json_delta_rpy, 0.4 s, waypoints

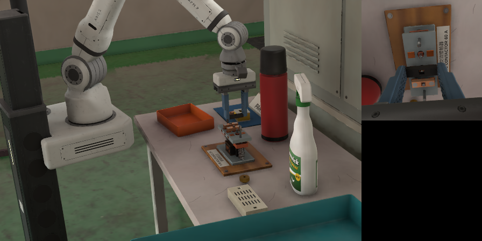R 366 -398 949, -1 0 -100, -98 21 1, 42. Camera -471 -1783 1553, 40 84 -36, 89 -46 -8

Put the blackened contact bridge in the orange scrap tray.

{"arm": {"position": {"x": 5.2, "y": 164.3, "z": -10.9}, "rotation": {"roll": 0.0, "pitch": 0.0, "yaw": 4.9}, "grip": 0.31}}
